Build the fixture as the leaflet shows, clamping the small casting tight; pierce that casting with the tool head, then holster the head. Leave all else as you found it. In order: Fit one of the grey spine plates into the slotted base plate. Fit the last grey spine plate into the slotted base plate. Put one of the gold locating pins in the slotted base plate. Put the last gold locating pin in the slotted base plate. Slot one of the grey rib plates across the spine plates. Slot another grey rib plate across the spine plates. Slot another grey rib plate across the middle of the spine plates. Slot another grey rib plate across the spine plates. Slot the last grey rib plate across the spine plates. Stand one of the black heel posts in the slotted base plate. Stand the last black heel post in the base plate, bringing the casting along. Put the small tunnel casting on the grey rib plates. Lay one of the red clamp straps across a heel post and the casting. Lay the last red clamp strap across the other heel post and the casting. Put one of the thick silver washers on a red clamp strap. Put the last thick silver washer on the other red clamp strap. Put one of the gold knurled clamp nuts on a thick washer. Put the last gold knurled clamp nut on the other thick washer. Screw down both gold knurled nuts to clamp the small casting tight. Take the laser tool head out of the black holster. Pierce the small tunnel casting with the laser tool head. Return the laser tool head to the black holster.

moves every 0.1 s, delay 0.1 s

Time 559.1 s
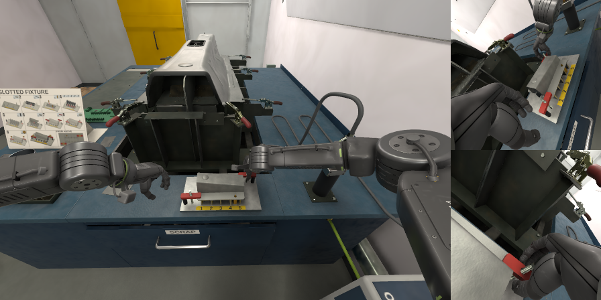C540 R523627367496600501500499600028t512519604i520559605m505559605r492534555l482533549e584552305 L454598324501600500450500413028t513481605i520440606m505440606r492467555l482467550e377547266 E500540

R501460498e507477495
R502452494500499500500l501500501e509472493
R509454482500494500500e521473486
R518463468500489499500e533477478
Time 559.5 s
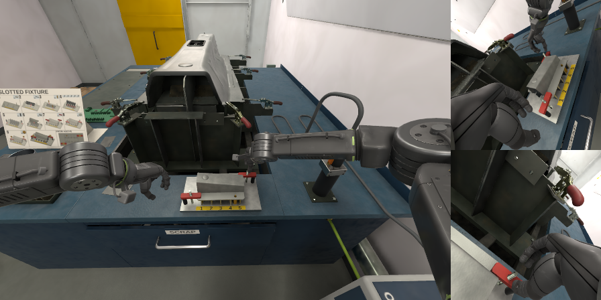C540 R523615366496600501500499600028t512519604i520559605m505559605r492534556l482533550e586547304 L454598324501600500450500413028t513481605i520440606m505440606r492467555l482467550e377547266 E500540

R526473456500484499500e543483470
R529480449500482499500e547488464
R530483446499481499500
R530485445499481498500
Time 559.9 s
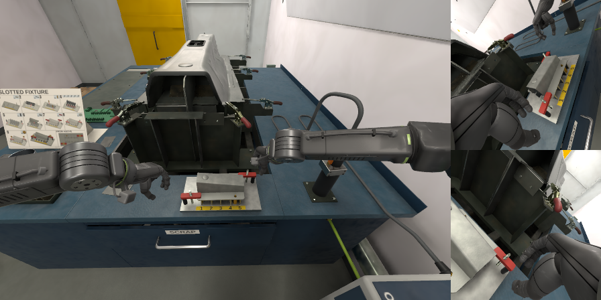C540 R533605349497600502479498598028t512519604i520559605m505559605r492534556l482533550e603539291 L454598324501600500450500413028t513481605i520440606m505440606r492467555l482467550e377547266 E500540

R530485445499481498500
R529485446499481498500
R527486450499483499500
R524488456499485499500e528506453
